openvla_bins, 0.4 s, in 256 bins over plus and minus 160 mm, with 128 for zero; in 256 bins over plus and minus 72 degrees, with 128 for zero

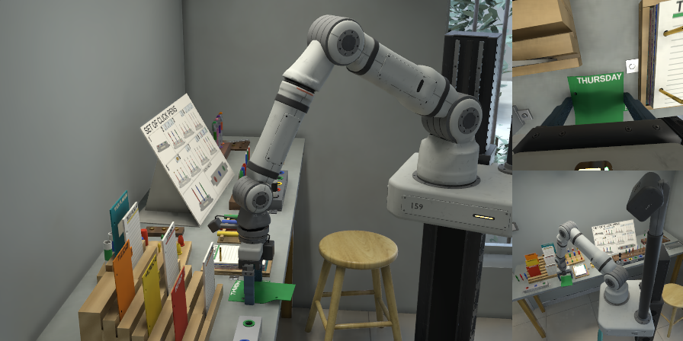R -6 263 1535, 1 95 32, 17 -32 93, 96. Base. Camera 1531, 0 -95 -32

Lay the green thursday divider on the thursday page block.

128 116 123 127 127 130 216 128 128 128
